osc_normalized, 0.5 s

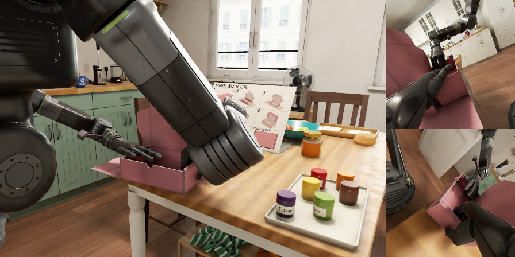R 445 -97 31, 18 2 -98, -25 97 -2, 5, tips 16 40 123, 21 61 124, 4 60 124, -13 59 122, -28 61 109. L 388 116 3, -10 -49 -87, -22 86 -46, 29, tips 58 -103 74, 26 -141 101, 4 -154 101, -17 -145 98, -40 -122 85. Base. Camera -186 -553 353, 78 58 -22, 60 -80 1

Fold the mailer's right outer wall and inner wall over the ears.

[0.000, 0.000, 0.000, 0.000, 0.000, 0.000, 1.00, 0.000, 0.000, 0.000, 0.000, 0.000, 0.000, 0.000, 0.000, 0.000, 0.000, 0.000, 0.000, 0.000, 0.000, 0.000, 0.032, 0.007, -0.002, 0.012, -0.078, 0.001, 0.42, -0.008, -0.003, -0.001, 0.000, 0.000, 0.000, 0.000, 0.000, 0.000, 0.000, 0.000, 0.000, 0.000, -0.006, -0.006, 0.000, 0.000, 0.000]
